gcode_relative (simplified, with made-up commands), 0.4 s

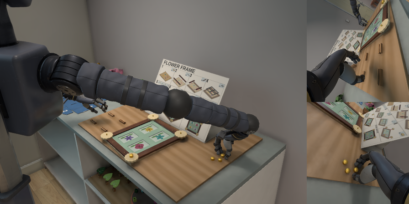R 398 -652 26, 0 0 -100, 68 74 0, 26, tips 15 26 125, 24 67 125, 6 67 125, -10 40 66, -22 39 60. L 499 2 76, 45 -36 -82, 4 92 -38, 48, tips 15 -15 124, 23 -78 125, 6 -79 125, -10 -40 66, -21 -39 60. Base. Camera -574 -769 748, 82 36 -44, 38 -93 -5

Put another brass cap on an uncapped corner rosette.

T1 G91 G1 X0.0 Y0.0 Z0.0 A0.0 B0.0 C0.0 S9.1
T1 M100 (thumb) 0.0 9.3 -0.6
T1 M100 (index) 0.1 -9.8 0.1
T1 M100 (middle) 0.0 -8.4 0.1
T2 G91 G1 X0.0 Y0.0 Z0.0 A0.0 B0.0 C0.0 S48.9
